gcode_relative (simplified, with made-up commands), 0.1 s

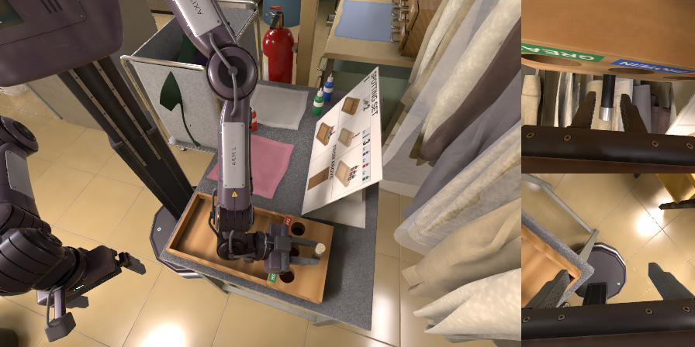R 421 -139 180, 0 0 -100, 0 -100 0, 110. L 576 278 86, 52 78 -36, -83 55 0, 34. Base. Camera 671 108 701, -50 25 -83, 52 85 -6

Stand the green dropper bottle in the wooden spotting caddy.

T2 G91 G1 X-9.7 Y-6.1 Z4.4 A-0.2 B1.1 C-0.5 S33.7
